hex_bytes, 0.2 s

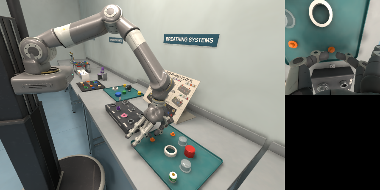R 69 448 536, -8 100 -4, -85 -9 -51, 18, tips 0 -22 157, 30 125 157, 0 19 160, -30 124 157. Base. Camera 487, 2 39 92, 100 -4 0

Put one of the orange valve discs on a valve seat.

8047F6815800800800E1D800800800800800800800800800800800800800800800
